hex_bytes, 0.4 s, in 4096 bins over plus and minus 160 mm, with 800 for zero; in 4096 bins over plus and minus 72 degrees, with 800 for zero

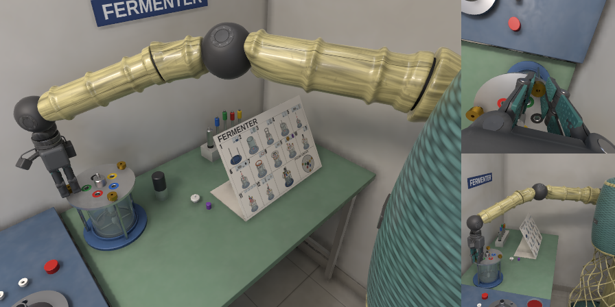R -471 580 644, 0 100 0, -58 0 82, 22. Base. Camera 784, -1 59 80, 100 2 0

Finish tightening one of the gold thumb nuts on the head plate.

8038058007FC7FED18FEE800800800
